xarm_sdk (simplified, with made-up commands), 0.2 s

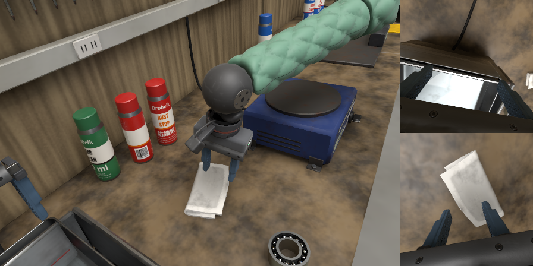R 791 -73 78, 15 2 -99, 98 12 15, 52. L 863 301 235, 0 0 -100, 0 -100 0, 110. Camera 532 287 499, 52 -63 -58, -81 -57 -11
right.set_servo_cartesian([790.6, -73.3, 78.1, 171.5, 0.1, 97.0])
right.set_gripper_position(405)
left.set_servo_cartesian([862.7, 301.5, 235.4, -180.0, 0.1, 0.1])
left.set_gripper_position(850)

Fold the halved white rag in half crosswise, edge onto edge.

right.set_servo_cartesian([792.8, -60.8, 79.4, 171.5, 0.4, 81.1])
right.set_gripper_position(436)
left.set_servo_cartesian([864.0, 301.1, 233.9, -179.9, 0.1, 0.0])
